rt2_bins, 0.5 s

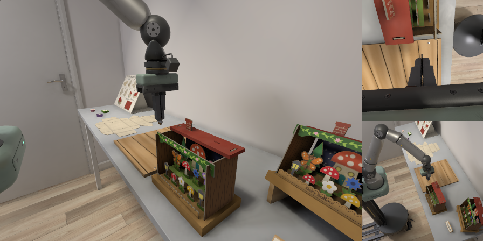R 489 -166 179, 0 0 -100, -100 0 0, 2. Base. Camera 251 -586 315, 58 76 -30, 80 -61 -1

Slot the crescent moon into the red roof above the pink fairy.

0 147 37 151 129 128 126 255 128 128 128
